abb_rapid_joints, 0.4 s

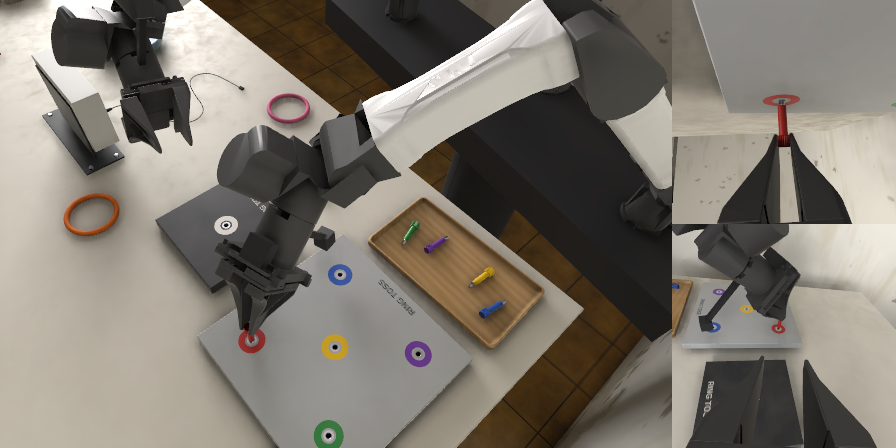R joints 7 66 41 46 24 113, 613 -62 967, 8 93 -36, 99 -5 10, 36. L joints 22 48 77 12 127 34, 626 160 857, 73 36 -58, -45 89 -2, 10. Camera 687 411 1406, -34 -48 -81, -85 53 4
T_ROB_R: MoveAbsJ [6.7,65.9,41.0,46.0,24.1,113.4], vmax, fine, tool0;
T_ROB_R: g_MoveTo 35.7;
T_ROB_L: MoveAbsJ [22.1,47.7,77.3,12.0,127.1,34.1], vmax, fine, tool0;
T_ROB_L: g_MoveTo 10.5;

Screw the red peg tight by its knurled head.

T_ROB_L: MoveAbsJ [17.2,41.3,91.6,-5.9,104.1,9.0], vmax, fine, tool0;
T_ROB_L: g_MoveTo 0.4;
